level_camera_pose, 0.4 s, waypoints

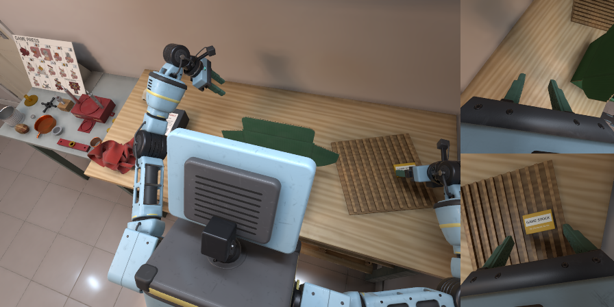R 493 947 386, -2 90 43, 100 0 5, 97. L -153 783 702, 55 83 2, 4 0 -100, 46. Base. Camera 1034, -13 87 47, 99 15 0
R623737347498590543600500505097 L462696425555583502504500400046 B500500500

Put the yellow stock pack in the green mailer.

R624750354498590543600500506097
